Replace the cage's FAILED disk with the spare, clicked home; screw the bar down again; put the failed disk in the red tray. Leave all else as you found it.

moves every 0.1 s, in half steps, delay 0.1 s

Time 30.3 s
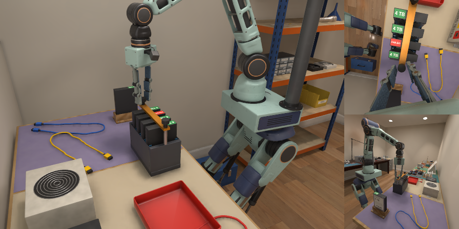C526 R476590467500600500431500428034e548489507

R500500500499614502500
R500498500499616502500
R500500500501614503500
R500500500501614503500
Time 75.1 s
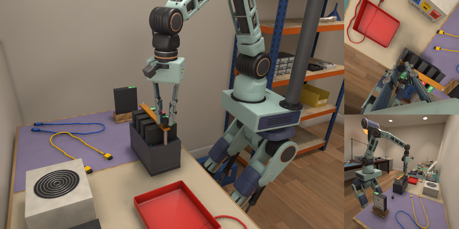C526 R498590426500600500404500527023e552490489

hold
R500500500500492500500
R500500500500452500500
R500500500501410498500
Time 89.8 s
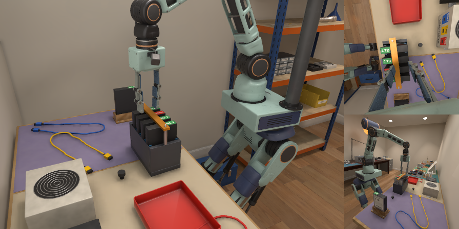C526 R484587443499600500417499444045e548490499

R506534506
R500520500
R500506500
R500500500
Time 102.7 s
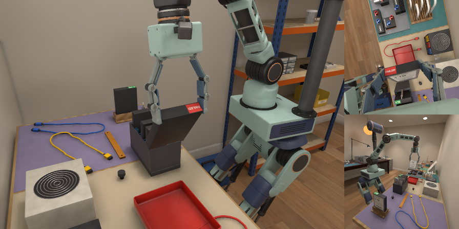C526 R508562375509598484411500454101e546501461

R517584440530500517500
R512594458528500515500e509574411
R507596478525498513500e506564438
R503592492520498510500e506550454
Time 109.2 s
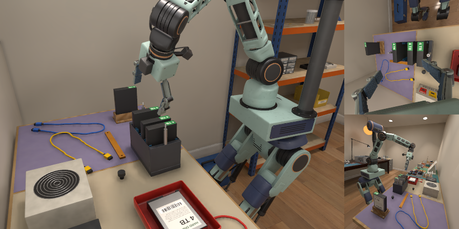C526 R483576439477586545564548440124e547495476

R462498604521456478500e506488546
R462498608522456476500
R463498607525456476500
R463498607525458476500
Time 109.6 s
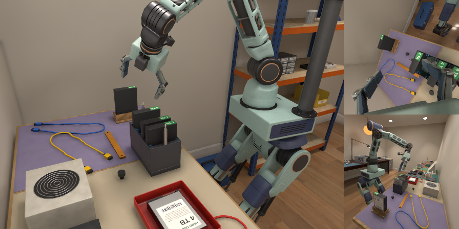C526 R473576465474581552588542479124e549491488

R462498604523458475500
R460498607523458475500
R461502606524458473500
R464508605524460473500e495504535
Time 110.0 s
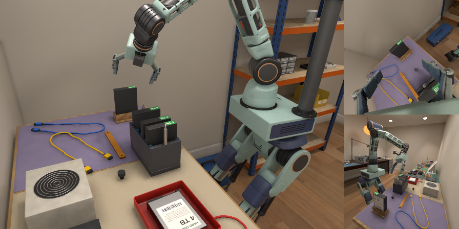C526 R465576486472577557596527510124e551490493

R463518602523464475500
R463528602522468476500
R466544587516474482500
R471556572512482489500
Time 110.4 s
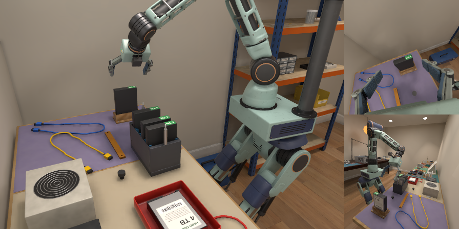C526 R457581508470572562592505538124e548492500

R482554548506490494500
R491544525
R496522510502500501500
hold
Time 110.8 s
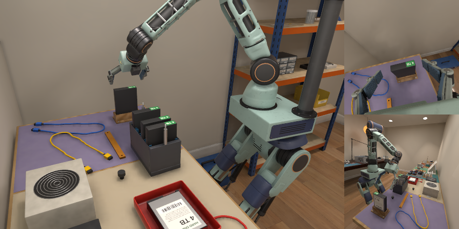C526 R453591517469571563590500544124e543495504

R499500497
hold
hold
R495518511
R490538522
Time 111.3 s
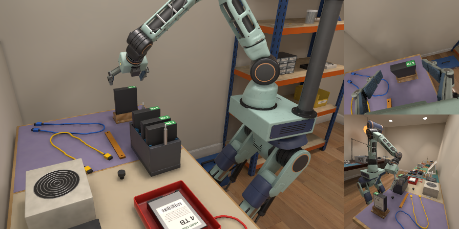C526 R453592517469571564590500544124e542496504

R487554527
R488554526e469524518
R492544521
R494530517
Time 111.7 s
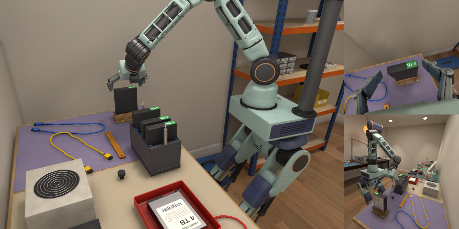C526 R450603523469571564590500543124e535501507

R496514507
hold
hold
hold
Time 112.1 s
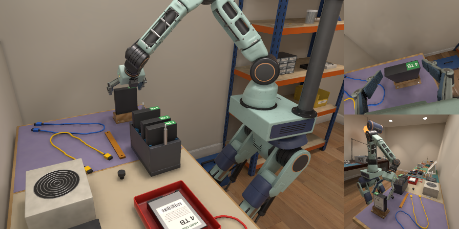C526 R449606524469571564590500543124e534502508

hold
R500500500500500500460
R500500500500500500460
R500500500500500500460
R500500500500500500460
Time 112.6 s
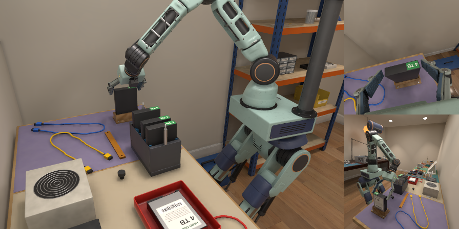C526 R449606524469571564590500544115e534502508

R500500500500500500460
R500500500500500500490
R500500500500500500490
R500490500500500500490
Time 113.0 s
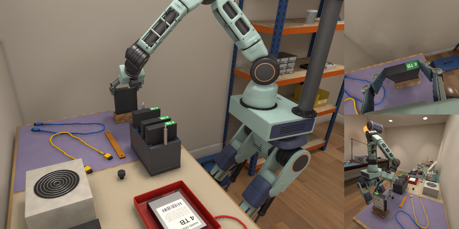C526 R449606524469571564590500543101e534502508

R501476498
R500456500
R500440500
R500412500
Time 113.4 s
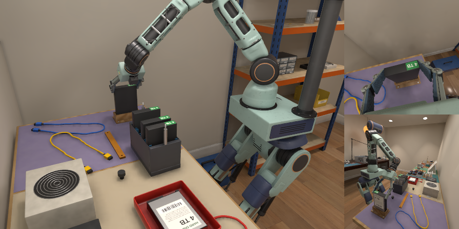C526 R450602524469571564590500544101e536500507

R501392498
R502382494
R505384489e544474495
R511390476
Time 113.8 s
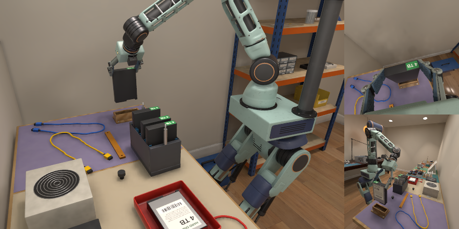C526 R450580524470571563590500544101e546493506

R519396460
R529410433
R538432415502498501500
R542458404
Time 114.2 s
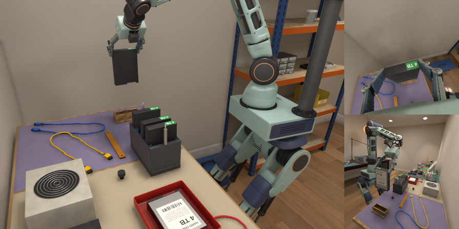C526 R454558515469571563590500544101e555489502

R546478399
R545490396499500502500
R548498395
R548500395
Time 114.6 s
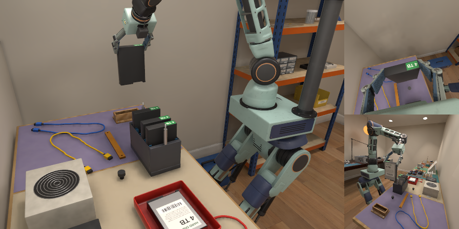C526 R464552493468571563589500545101e559487495

R546500394500498500500e482508477
R546502394
R547504397
R544510398
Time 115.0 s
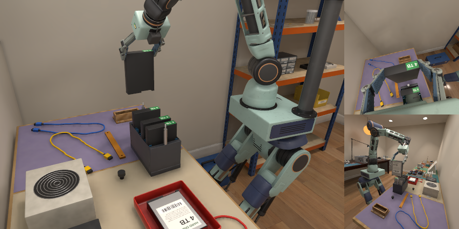C526 R475553470468571563589500546101e557488490

R541516410
R527524443
R514526471
R503516492
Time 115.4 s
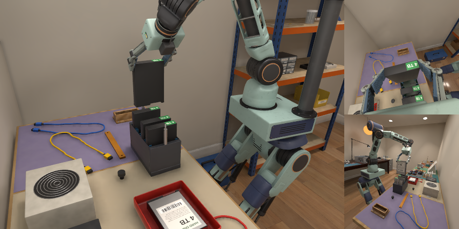C526 R484557452468571563589500546101e552491482

hold
hold
hold
hold
R504516500502498501500
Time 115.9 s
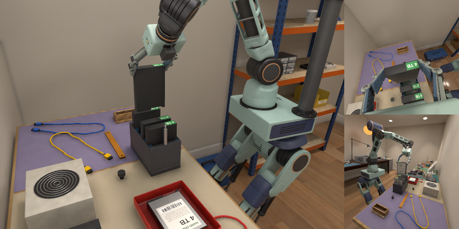C526 R484559451468571562589500546101e550492481

R507536500
R504548500503500499500
R501552498
R501554498
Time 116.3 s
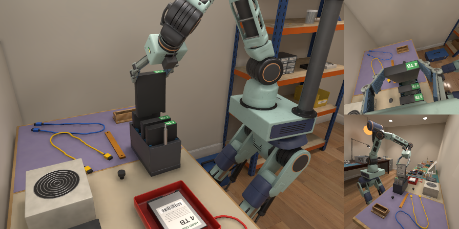C526 R485566451467570563589500546101e549493480

R503550499
R502540501e481512500
R500528500
R500522500500500500500
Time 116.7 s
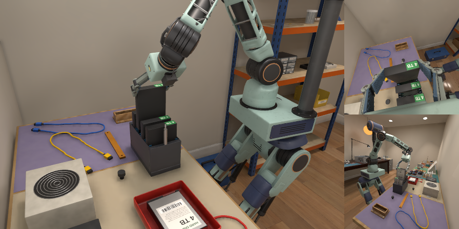C526 R485577451467570563589499546101e545496479

R503516499
R503508499
hold
hold
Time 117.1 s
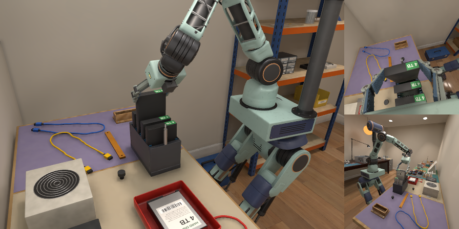C526 R485582451468570563589499546101e543497479

hold
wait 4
R502520501
R502546501
R500564500
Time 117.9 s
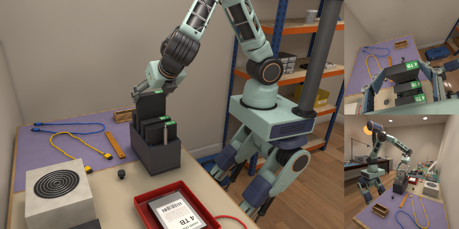C526 R485583451467570563589500546101e542497478

R501564498
R501558498
R500546500
R503534499
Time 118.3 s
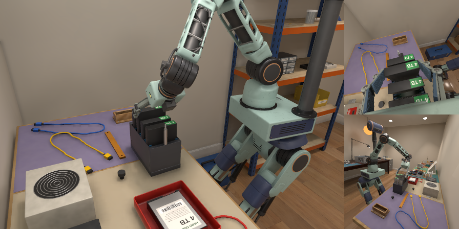C526 R485599451468570564589500546101e536503475

R503522499e484512499
R503516499
R500522500
R500528500
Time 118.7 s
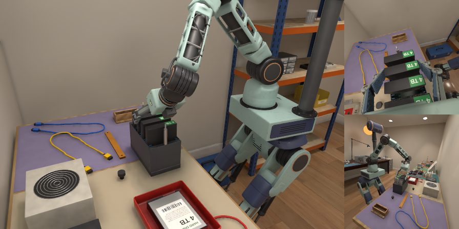C526 R485602451467570564589500546101e534505474

R500532500
R503532499
R503534499
hold
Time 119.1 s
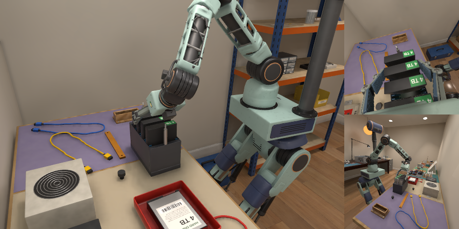C526 R485603451466568565589501546101e533506473

R502528501
R502518501
R503508499
R503500499
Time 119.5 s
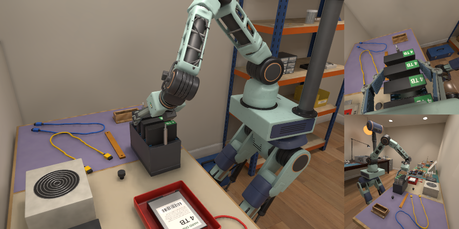C526 R485603451466568565589501546101e533506473

R503496499
R503494499
hold
hold
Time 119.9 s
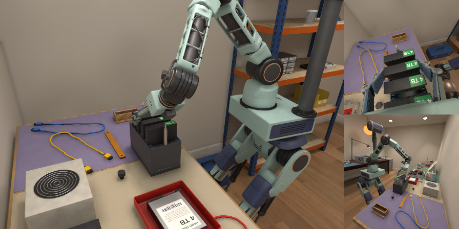C526 R485603451467570564589501546101e534505474

R503490499
R503488499
R503486499
hold
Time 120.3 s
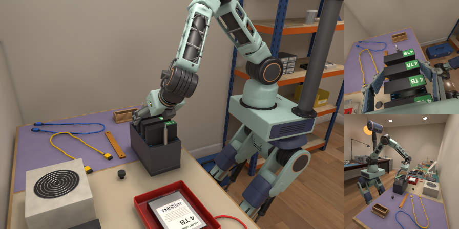C526 R485603451467570563589501546101e534504474

hold
R502490501501500498515
hold
hold
hold
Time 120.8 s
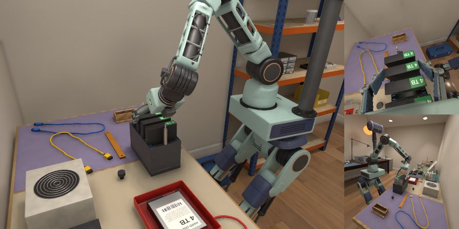C526 R485601451467570563589501546115e535504475

hold
hold
R504490493
R508470484
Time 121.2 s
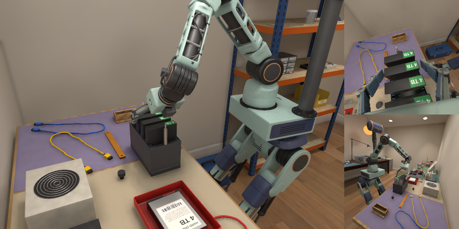C526 R485602451467570563589500546116e534504475

R503450481494508506500
R491440485482524517500
R472446499470542528460
R455466514459560538460
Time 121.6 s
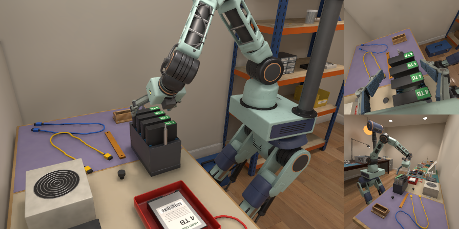C526 R485592448469572561592507539116e539500475

R446484525454572542460e506490535
R443490530454576542460e501494536
R442492532455578540460
R444496533456580536460
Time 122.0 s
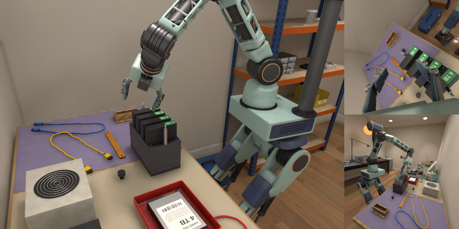C526 R474587452475583550590539481085e541498482

R444500533458584533500
R445504531461584527500
R446514529463586524500
R448524529465588521500
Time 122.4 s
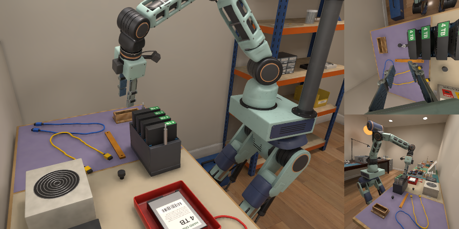C526 R461586459482592536548540422045e539498487

R452534527467590519500e467524522
R460546522469592516500e466526523
R469554518469592511500
R475558513471594508500
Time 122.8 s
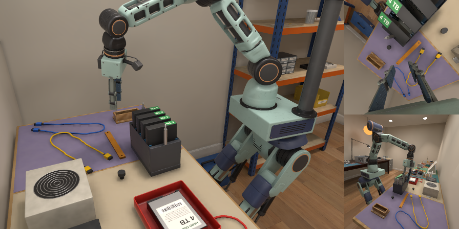C526 R451593464491597521481519404046e531504491

R482564510475592503500
R490572505477592499500
R493580503482572498500
R496588502491538499500
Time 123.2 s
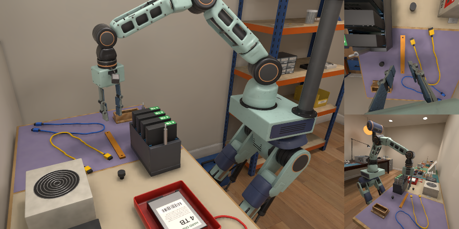C526 R447608466499600504422502438046e525510494

R500580500497512501500
R503560499e484522506
R502534501
R500512500
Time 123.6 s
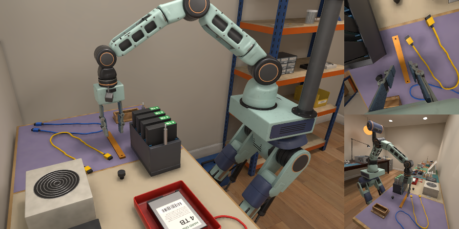C526 R446624466500600500412500453046e520516494

R500502500
hold
hold
hold
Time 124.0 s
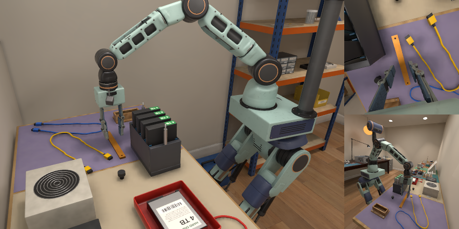C526 R446626466500600500412500453046e519517495

R498524499
R498548499500498500500
R498550499
R501536498
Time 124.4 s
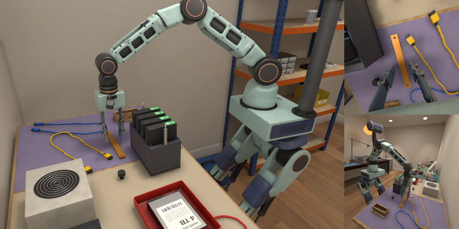C526 R446631466500600500412500452046e517519494

R501518498
R500506500
hold
hold
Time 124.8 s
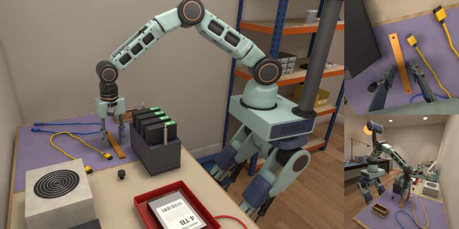C526 R446636466500600500412500452046e516522494

hold
R500500500500500500460
R500500500500500500460
R500500500500500500460
R500500500500500500463
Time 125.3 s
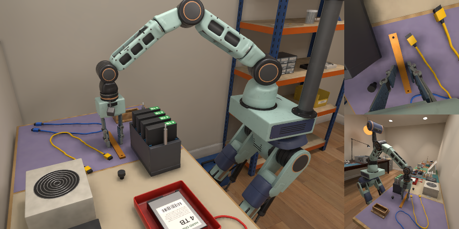C526 R446636466500600500412500452031e516522494

hold
hold
hold
hold
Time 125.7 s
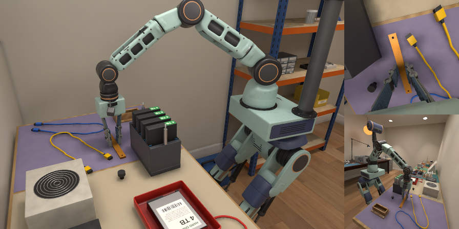C526 R446636466500600500412500452021e516522494

R500488500
R500466500
R500436500
R500410500
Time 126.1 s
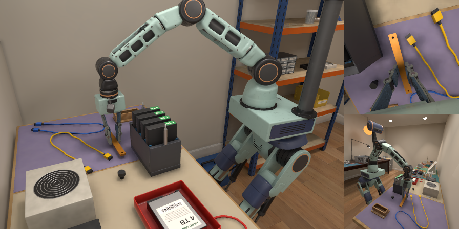C526 R446631466500600500412500452021e517520494

R500396500
R501392498499502497500e526468507
R505392496
R510394495
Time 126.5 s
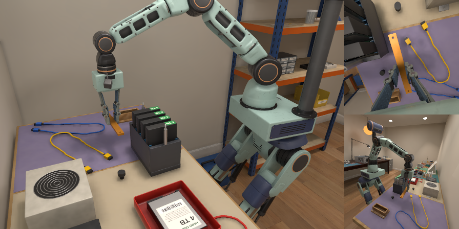C526 R446609466500600500412500453021e523512495

R523396486
R539404480
R559422471498502499500
R577444464
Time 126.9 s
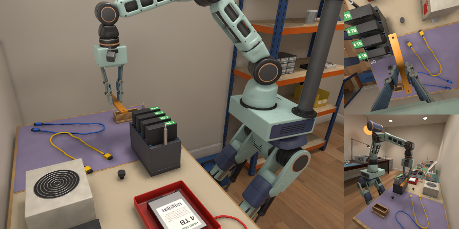C526 R453587463500600500412500452021e532503494

R589468457
R594488453
R594502453498500499500
R590510455e556472498
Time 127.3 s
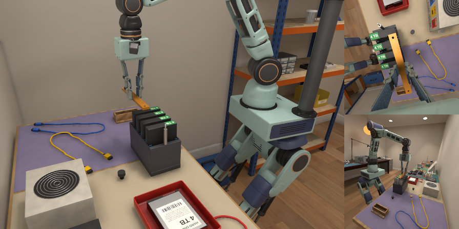C526 R473581453500600499412500453021e547492492

R574518466
R546526480499500497500
R521528490
R505522496
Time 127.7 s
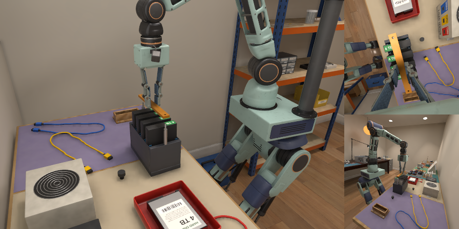C526 R487586447500600499412500453021e557488492

R501514498
hold
hold
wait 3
R498508499
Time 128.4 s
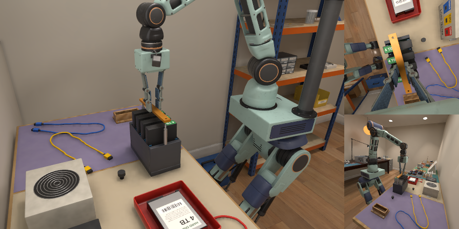C526 R487589447501600498412500453021e556488491

R498516496500502500500
R498520496
R498520499
R499518502
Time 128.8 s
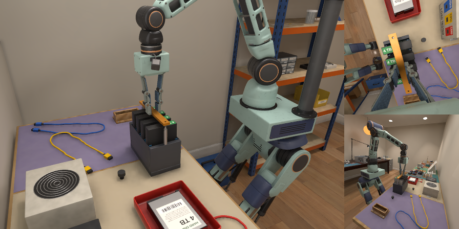C526 R487592446501600498411500454021e554489491

R500516500
R500512500
hold
hold
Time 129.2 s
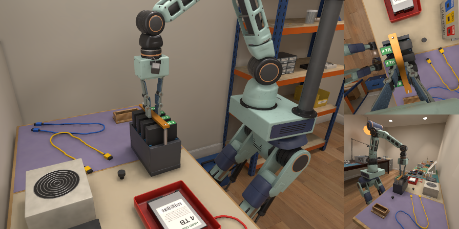C526 R486594446501600498411500454021e554489491

hold
hold
hold
R502510501
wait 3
R502506501
R502502501503500499524
